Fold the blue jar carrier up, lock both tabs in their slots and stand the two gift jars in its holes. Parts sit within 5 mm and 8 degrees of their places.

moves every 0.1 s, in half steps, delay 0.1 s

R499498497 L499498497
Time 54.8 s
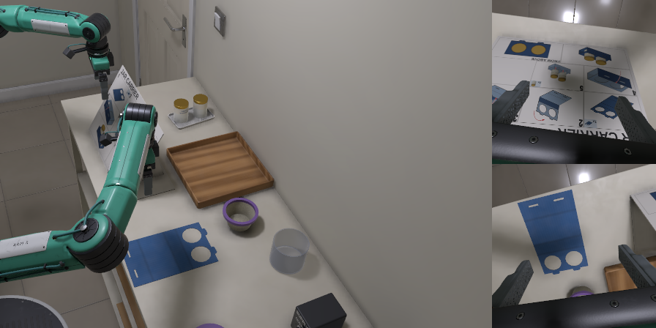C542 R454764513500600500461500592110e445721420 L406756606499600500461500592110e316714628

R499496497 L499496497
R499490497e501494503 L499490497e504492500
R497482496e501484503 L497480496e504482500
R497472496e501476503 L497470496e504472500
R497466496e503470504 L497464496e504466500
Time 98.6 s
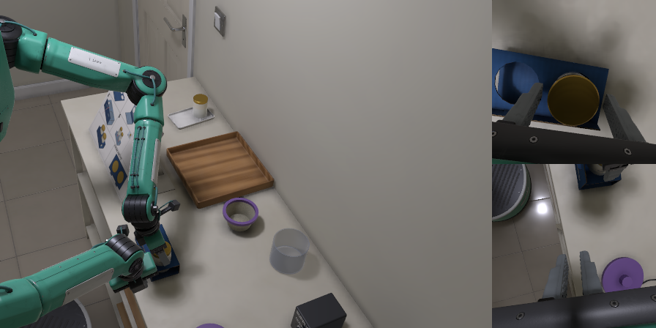C542 R462789441509596528588479543016e405697359 L468815489524596512543500410078e448721567

L499444514500500500510
L516438543500498500500e506456544
L535448579e498454572
L550462606498496500500e488460589
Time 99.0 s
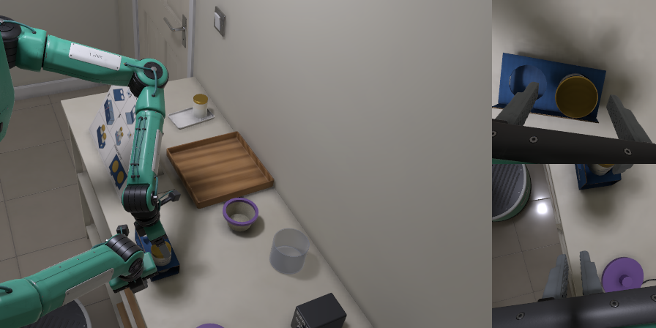C542 R462789441509596528588479543016e405697359 L469806492524596512543500410088e449716572

L558476627e477468600
L560486637500496500500e471474597
L557492643500496500500e466476591
L553498646500494500500
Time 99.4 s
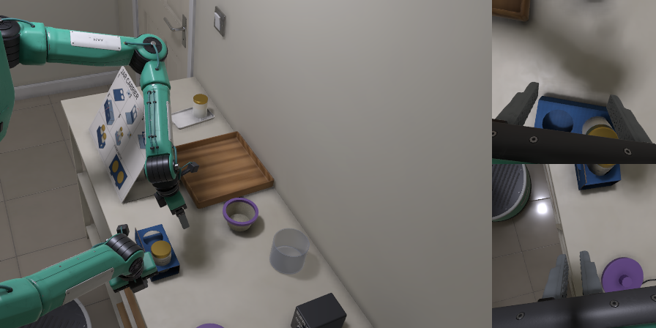C542 R462789442509596528588479543016e405697359 L483800520524596512546500411088e443706597

L547500646500494500500
L539502647500494500500
L532504650500494500500
L525506648502494500500e452486565
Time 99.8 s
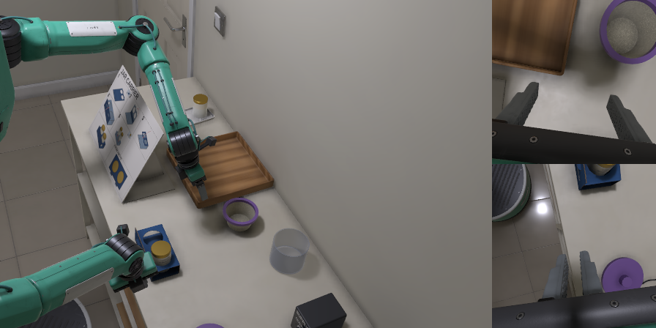C542 R462789441509596528588479543016e405697359 L492801547523597512549500413088e435704611

L517504649502494500500e449484561
L509502650500494500500e449486557
L499502649500494500500e445488555
L489500648500494498500e441492554
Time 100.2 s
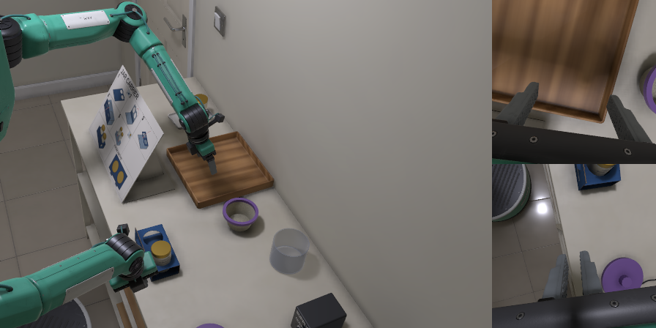C542 R462789442509596528588479543016e405697359 L496802578522597513552500415088e424701625

L479496644500494498500e442488549
L473492643500494500500
L473488645502492500500
L471488645502492500500
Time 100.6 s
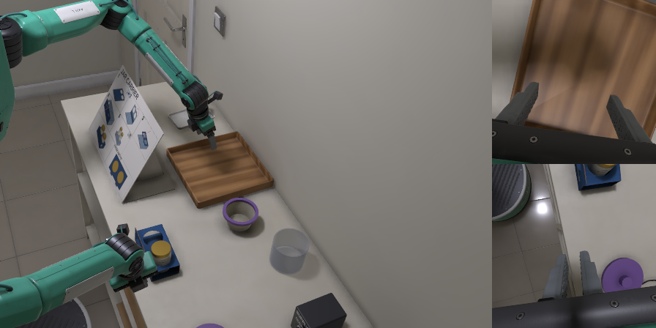C542 R462789442509596528588479543016e405697359 L493802609522597514556499417088e410698637

L469488647500494500500
L469486645500494500500
L467486646500492500500
L467488646500492500500e471490513
